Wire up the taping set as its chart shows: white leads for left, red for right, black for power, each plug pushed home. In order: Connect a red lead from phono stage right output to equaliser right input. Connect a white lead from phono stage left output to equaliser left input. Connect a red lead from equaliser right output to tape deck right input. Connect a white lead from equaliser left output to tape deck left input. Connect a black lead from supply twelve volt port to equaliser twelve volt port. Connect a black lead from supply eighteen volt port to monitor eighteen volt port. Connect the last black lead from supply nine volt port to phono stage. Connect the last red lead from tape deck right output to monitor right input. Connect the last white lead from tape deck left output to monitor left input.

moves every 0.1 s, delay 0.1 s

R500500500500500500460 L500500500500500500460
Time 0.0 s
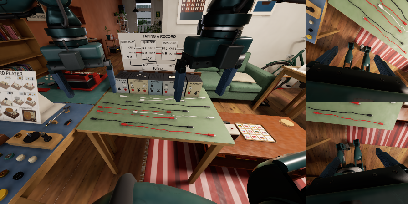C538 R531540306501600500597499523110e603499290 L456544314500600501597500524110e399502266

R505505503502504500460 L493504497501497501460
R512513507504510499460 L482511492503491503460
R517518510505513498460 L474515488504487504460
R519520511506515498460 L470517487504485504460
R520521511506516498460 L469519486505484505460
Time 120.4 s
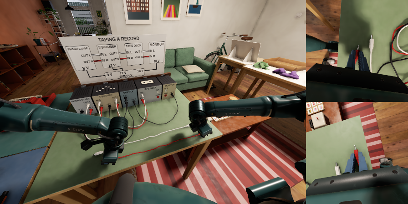C538 R567620333541591511529499404011e611546302 L450620298459591491480500598011e405542286

R485464512501490500500 L506465515500508500500
R483465521500484500500 L503464521500514500500
R483468525500482500500 L501466524500516500500
R484470526500482500500e493485506 L500469524500516500500
R484470526501481500500e491485506 L500470525500517501500
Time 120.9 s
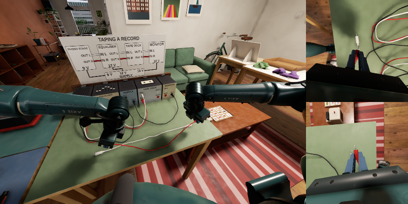C538 R558602342536591521552499414011e608540305 L452602308458591500501500600011e406532286

R484471525501481500500e492487505 L500471524500517501500
R485474523500483500500e492490505 L500474522500515500500
R487478520500486500500e494492504 L500478519500513500500
R492487512501492500500e496493502 L500487511
Re499496500 L500496503500502500500
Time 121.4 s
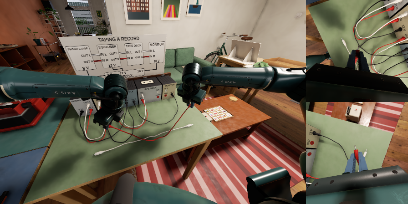C538 R550588354528591531575500434011e604533308 L452587320459591511528501596011e407524284

hold
hold
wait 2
B502497499
B504492497
B508485493
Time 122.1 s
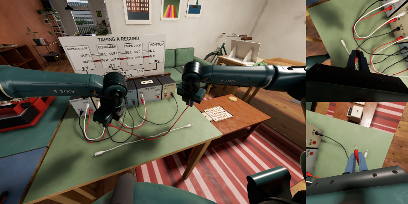C538 R550587355528591532575500434011e603532308 L452587320459591512529500596011e406523284

B511478490
B513472488
B515469487
B516467486
B515468486
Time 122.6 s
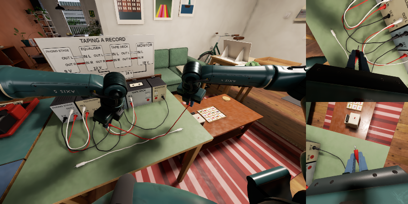C538 R549587355528591532575500434011e604532308 L452587320459591512529501596011e407523284

B514470487
B513474488
B510480491
B506487494
B503494497
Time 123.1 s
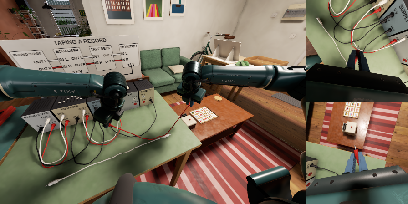C539 R549588355527591532575500434011e603532307 L452587320459591511529501596011e406523284

hold
hold
hold
hold
hold
R495499503500492500500 L508499506500508500500
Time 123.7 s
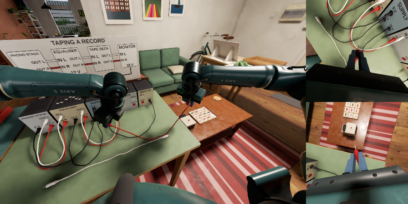C538 R549587355528591532575500434011e603532308 L452587320459591512529501596011e406523284

R491498505500484500500 L517499513500515500500
R490499505500481500500 L521499516500518500500
R489499506500481500500 L520499516500518500500
R488499506501481500500 L519501518500518499500
R488499507501481500500 L519504522501518499500
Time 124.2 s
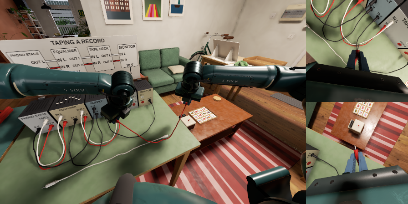C538 R545587357518591538590500457011e604532307 L459587326463591521552501586011e412523287

R487501509500481500500 L518508530501518499500
R485503511500481500500 L516512536500517500500
R483505513500481500500 L513517542500516500500
R481507515501482501500 L510521546501515499500
R479510517501482501500 L509523547501514499500
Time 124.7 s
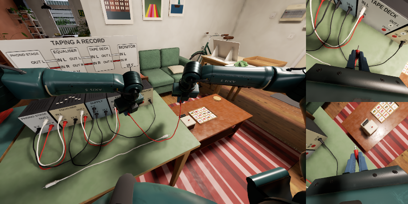C538 R537588363504591542600499492011e603533308 L468592344472591532577501564011e419528291

R477512520500481500500 L508524546501513499500
R475513522500481500500e483503512 L506525545501512500500
R475514523501481500500 L503527543500511500500
R476514522501482500500 L499527534
R479513519500485500500 L495524523501502499500
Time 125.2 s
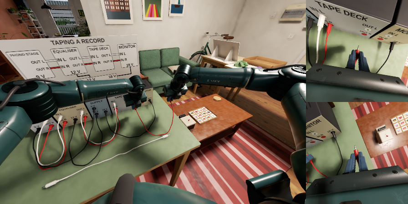C538 R524595374489591541596500528011e595536314 L471605369481591537590501544011e431540296

R487507511500491500500 L496515511
hold
hold
R501500500
hold
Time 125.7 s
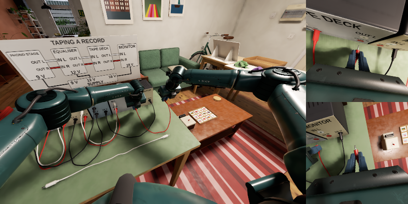C538 R518598379483591538591500541011e590538317 L470612375482591538591500542011e434546297

hold
L499500501
L499500504
L499500505
L499500505
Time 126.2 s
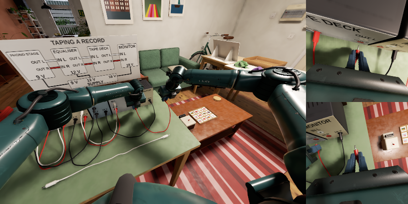C538 R518598379483591538591500541011e590538317 L470612376482591538591500542011e435546297

L499500505
L499500505
L499500505
L498500505
L498500505
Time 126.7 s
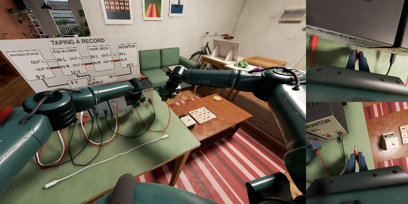C538 R518598379483591538591500541011e590538317 L469612379482591538591500542011e437547297

L497500506
L497500506
L497500505
hold
hold
hold
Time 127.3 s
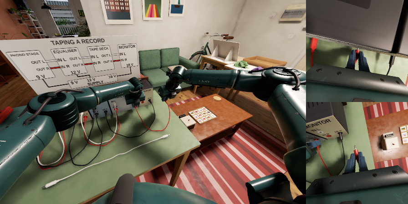C538 R518598379483591538591500541011e590538317 L468612381483591537591500542011e439548297

L497500503
L497500504
L496500506
L495500508
L494500510
L493500512
L494500510
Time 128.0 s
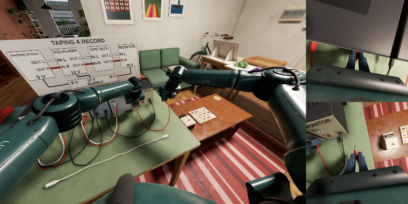C538 R518598379483591538591500541011e590538317 L468612382483592536591500542011e441548298

L493500511502500501500
R500501502500500500500 L494500510502500501500
L494500507
L495500505502500501500
L495500504
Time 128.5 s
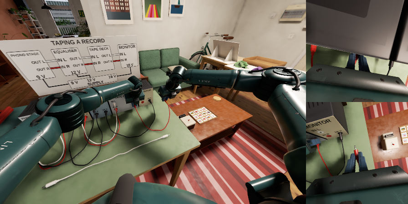C538 R518598379483591539591500541011e590538317 L467612382483592535591501542011e442549298

hold
L495500504501499500500
hold
R499501500
L496500503502499501510
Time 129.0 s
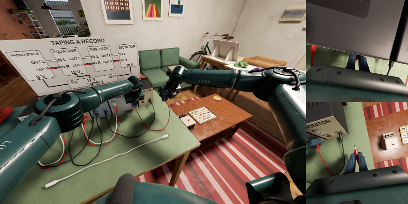C538 R518598379483591539591500541011e590538317 L467612382484592535591500542011e442549298

L496500502
L499497500
L502486497
L504472491
R497499499 L504461485
